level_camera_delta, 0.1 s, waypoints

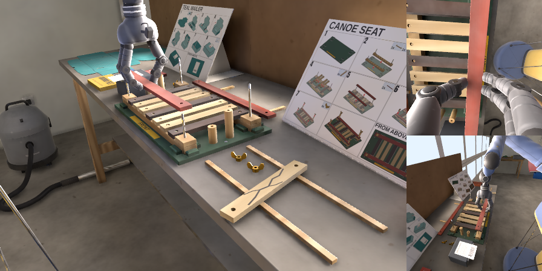R -190 286 986, 0 100 -2, -86 -1 -50, 26, tips 0 -24 176, 15 25 177, -15 24 178. Base. Camera 1244, -3 43 90, 100 8 0

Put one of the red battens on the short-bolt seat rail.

R500504499502500501486t500521491i500483495m500481494 B500500500
